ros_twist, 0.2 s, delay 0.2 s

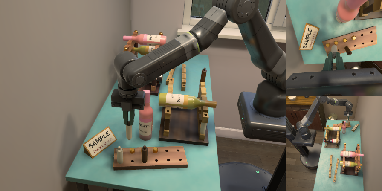R 628 300 176, 0 0 -100, -100 -4 0, 9. Base. Camera 452 985 757, 15 -82 -55, -98 -19 1

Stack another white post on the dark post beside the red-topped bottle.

twist: {linear: {x: 0.063, y: -0.224, z: 0.061}, angular: {x: 0.00, y: 0.00, z: 0.00}}
gripper: {position: 0.000}
cmd_vel: {linear: {x: 0.000, y: 0.000}, angular: {z: 0.00}}
